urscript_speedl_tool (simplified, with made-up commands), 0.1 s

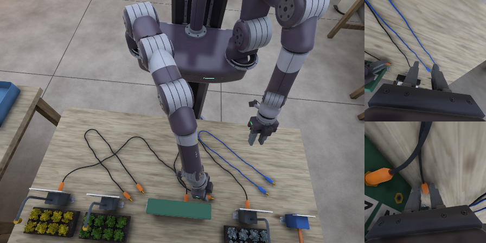R 136 866 90, 32 91 -26, 30 16 94, 25. L 338 734 288, 3 94 -34, 100 1 10, 34. Base. Camera 891, 4 89 45, 100 -4 0

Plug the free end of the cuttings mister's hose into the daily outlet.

right: speedl(in_tool([0.001, 0.001, 0.009, 0.00, 0.00, 0.00]), a=5)
right: rq_move(186)
left: speedl(in_tool([0.000, 0.000, 0.000, 0.00, 0.00, 0.00]), a=5)
left: rq_move(163)
set_base([0.000, 0.000, 0.00])
